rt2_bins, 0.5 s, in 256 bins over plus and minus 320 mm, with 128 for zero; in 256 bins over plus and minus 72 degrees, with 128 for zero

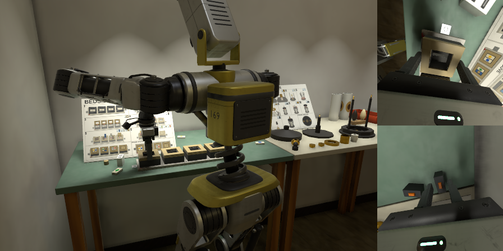R 526 -504 49, 0 1 -100, 96 -27 0, 36. L 315 163 54, 0 0 -100, 97 -23 0, 85. Base. Camera -609 461 429, 85 -45 -26, -48 -88 -2

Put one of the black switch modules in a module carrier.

0 128 128 127 128 127 128 236 128 128 128 128 128 128 23 128 128 128
